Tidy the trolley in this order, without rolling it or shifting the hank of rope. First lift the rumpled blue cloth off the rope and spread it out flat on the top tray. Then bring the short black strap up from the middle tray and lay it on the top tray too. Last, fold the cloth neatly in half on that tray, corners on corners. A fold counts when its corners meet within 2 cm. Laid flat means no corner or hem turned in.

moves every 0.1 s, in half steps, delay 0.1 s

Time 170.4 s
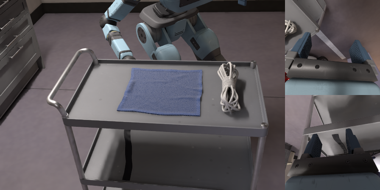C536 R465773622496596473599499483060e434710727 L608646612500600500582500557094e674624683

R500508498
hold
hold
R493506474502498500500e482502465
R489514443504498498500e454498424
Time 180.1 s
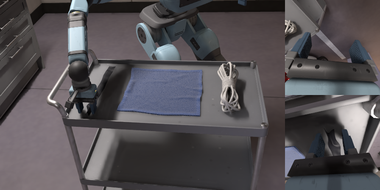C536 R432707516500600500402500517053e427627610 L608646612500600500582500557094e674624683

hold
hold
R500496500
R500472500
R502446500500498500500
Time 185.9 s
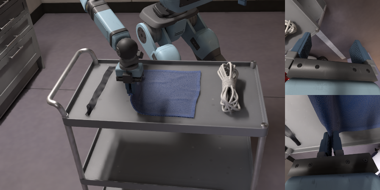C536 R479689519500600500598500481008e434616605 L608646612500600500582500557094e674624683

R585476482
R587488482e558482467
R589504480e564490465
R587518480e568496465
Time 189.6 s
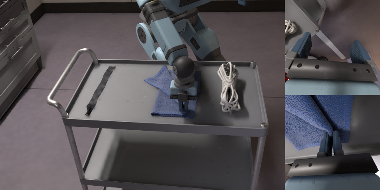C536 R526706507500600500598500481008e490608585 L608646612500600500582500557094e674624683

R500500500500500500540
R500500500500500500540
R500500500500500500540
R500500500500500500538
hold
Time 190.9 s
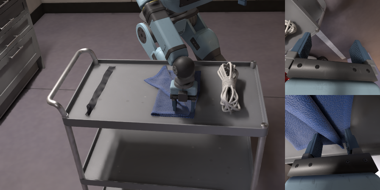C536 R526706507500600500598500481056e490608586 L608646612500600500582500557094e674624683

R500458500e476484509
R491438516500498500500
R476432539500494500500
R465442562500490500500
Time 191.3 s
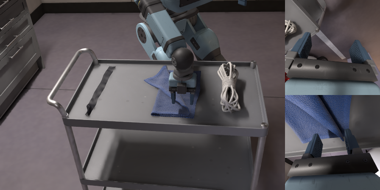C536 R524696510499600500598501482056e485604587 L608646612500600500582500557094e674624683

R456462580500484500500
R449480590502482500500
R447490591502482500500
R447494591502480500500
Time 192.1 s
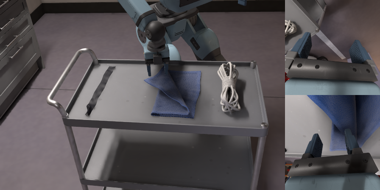C536 R501688547500600500600500509056e450585608 L608646612500600500582500557094e674624683

R450524586502484500500e447492549
R458534572502486500500
R469540553
R482532531502496502500
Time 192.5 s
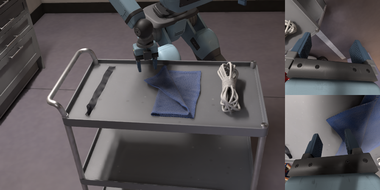C536 R491693564500600499598500520056e438583619 L608646612500600500582500557094e674624683

R493516512
hold
hold
hold
R498500500
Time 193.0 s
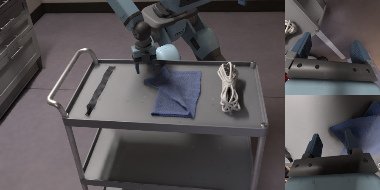C536 R490697566500600500598500521056e437584619 L608646612500600500582500557094e674624683

R498504500
R498528498500502500500
R498552496500504500500
R498558496500504500500e509528470
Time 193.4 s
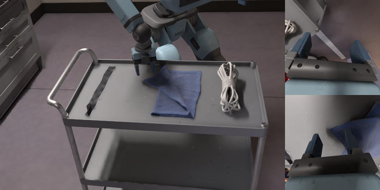C536 R489701566499600500598501520056e437585618 L608646612500600500582500557094e674624683

R498548496e509522476
R500524500e507512486
hold
hold
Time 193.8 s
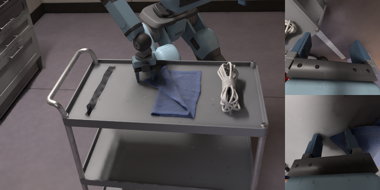C536 R489708566500600500598500519056e439590613 L608646612500600500582500557094e674624683

hold
hold
R498502500500500500460
R498502500500500500460
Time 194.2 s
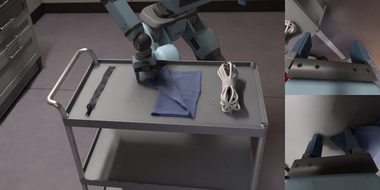C536 R489709566500600500598500519056e439590613 L608646612500600500582500557094e674624683

R500502500500500502460
R500502500500500502460
hold
hold
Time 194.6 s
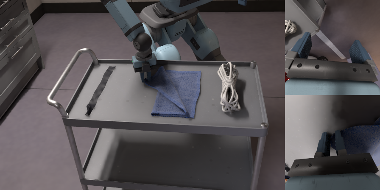C536 R489709565500600500598500519017e439590613 L608646612500600500582500557094e674624683

hold
hold
hold
hold
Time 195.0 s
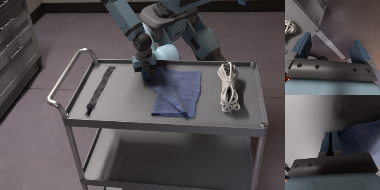C536 R489709565500600500598500519004e439590613 L608646612500600500582500557094e674624683

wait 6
R500500500
R508480500
R518456503
R530436506
R540426508e511460521
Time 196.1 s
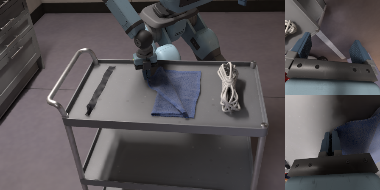C536 R491704566500600500598500519004e439587615 L608646612500600500582500557094e674624683

R550432509e521460513
R560442509e528466505
R570454510e534474496
R578464512e543476486
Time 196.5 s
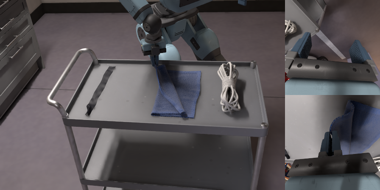C536 R502689568499600500598501519004e444579618 L608646612500600500582500557094e674624683

R581480514e553480479
R583494514e556490471
R581510512e542514462
R579524512e532534454
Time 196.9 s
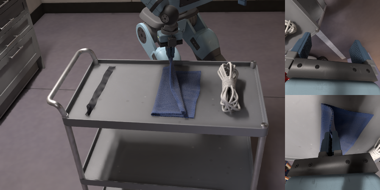C536 R520684571499600500598501519004e455574614 L608646612500600500582500557094e674624683

R576538512e539538450
R570544510e544540452
R558546509e538542458
R540544506e534530468
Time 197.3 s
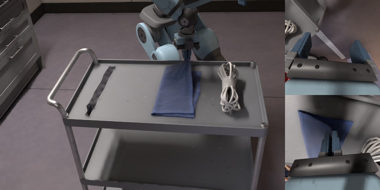C536 R537691575499600500598501519004e465581603 L608646612500600500582500557094e674624683

R520526501
R506508500
hold
hold
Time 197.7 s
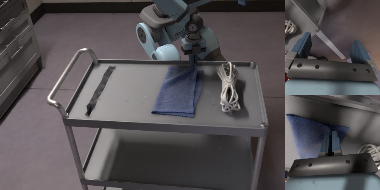C536 R543697576500600500598500519004e470585599 L608646612500600500582500557094e674624683

hold
R500500500
hold
R510508497
R528522491e519526479
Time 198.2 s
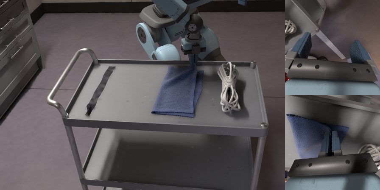C536 R542697576500600500598500519004e470585599 L608646612500600500582500557094e674624683

R532532492e519540473
R520538495e519532477
R508530498
R502514500
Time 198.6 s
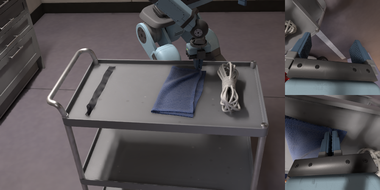C536 R548704574499600500598501519004e475592594 L608646612500600500582500557094e674624683

hold
hold
R500500500500500500526
hold
hold
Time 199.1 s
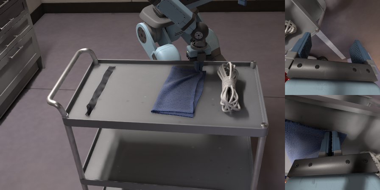C536 R548706574500600500598500519004e476593593 L608646612500600500582500557094e674624683

hold
hold
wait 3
R502500498
R514502495
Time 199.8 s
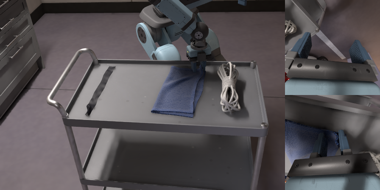C536 R548706574500600500598500519030e476592593 L608646612500600500582500557094e674624683

R526504491
R526506491
R520504493
R512494497
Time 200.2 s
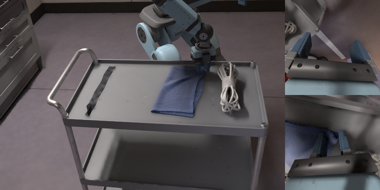C536 R553706573500600500598500519030e480593592 L608646612500600500582500557094e674624683

R504482498
R498460500
R492440504
R484430507
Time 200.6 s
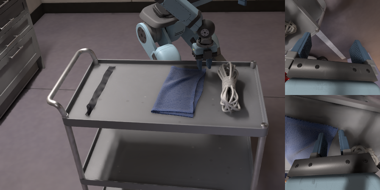C536 R554700572500600500598500519030e480592593 L608646612500600500582500557094e674624683

R480434507
R486460503
hold
hold
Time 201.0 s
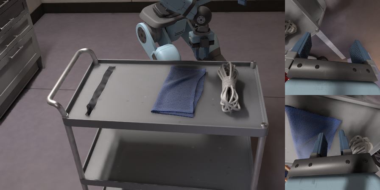C536 R550689574500600500598500519030e471586598 L608646612500600500582500557094e674624683

R500502500
R498496502500502500540
R492480510500508500540
R485462519500516500540
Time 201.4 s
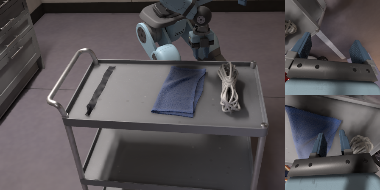C536 R550688574500600500598500518044e471586598 L608646612500600500582500557094e674624683

R476444531500524500535
R470432537500528500500
R468430536500530500500
R470432535500528500500
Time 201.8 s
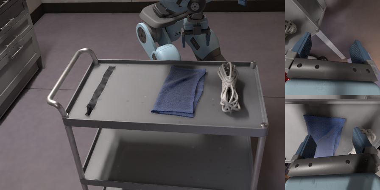C536 R544675581500600500600500499090e462580605 L608646612500600500582500557094e674624683

R477446529502522500500
R483460521502516500500
R492480510500510502500
R498494504
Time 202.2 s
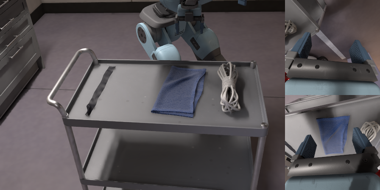C536 R539664586500600500599500483090e453576613 L608646612500600500582500557094e674624683

hold
hold
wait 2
R500500498
hold
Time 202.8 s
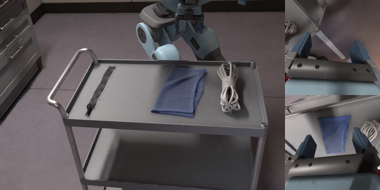C536 R539664586500600500598500483090e453575614 L608646612500600500582500557094e674624683

R500500498
hold
hold
hold
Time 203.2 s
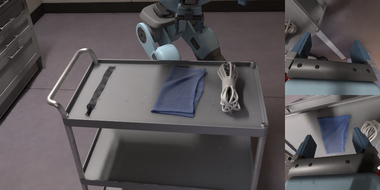C536 R539664586500600500598500483090e453575614 L608646612500600500582500557094e674624683

hold
hold
hold
hold
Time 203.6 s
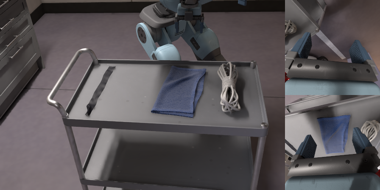C536 R539664586500600500598500483090e453575614 L608646612500600500582500557094e674624683

done
